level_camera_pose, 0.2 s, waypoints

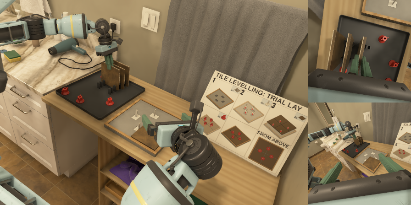R 87 429 521, -27 31 91, 96 4 27, 110. L -153 617 1132, 23 96 -16, -57 0 -82, 9. Base. Camera 752, 8 59 81, 99 -13 0
R522607380473531591596504527110 L462654533523596484443500418009 B500500500

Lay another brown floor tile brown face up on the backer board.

L460642534524596483443500418000
